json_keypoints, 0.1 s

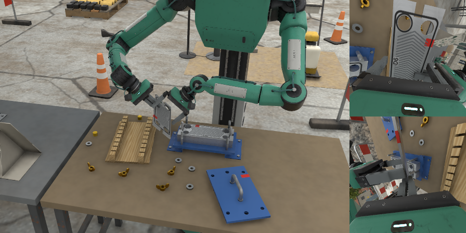R 432 -238 1089, -24 66 -71, 24 -67 -71, 4. L 454 -193 1071, 24 -66 -71, 24 -67 70, 110. Base. Camera 1679 280 1879, -80 -28 -53, -34 94 1
{"right": {"points": [460.7, -317.3, 1173.7, 429.4, -229.4, 1097.3, 435.3, -245.7, 1080.0]}, "left": {"points": [425.3, -113.4, 1157.0, 469.1, -236.3, 1116.9, 438.3, -148.9, 1025.8]}, "base": [0.0, 0.0, 0.000]}

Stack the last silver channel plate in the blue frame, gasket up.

{"right": {"points": [460.4, -316.9, 1174.3, 429.7, -230.3, 1096.4, 434.6, -243.6, 1082.3]}, "left": {"points": [424.2, -114.7, 1155.9, 463.6, -224.1, 1102.0, 442.8, -163.5, 1038.8]}, "base": [-0.1, -0.2, 0.000]}
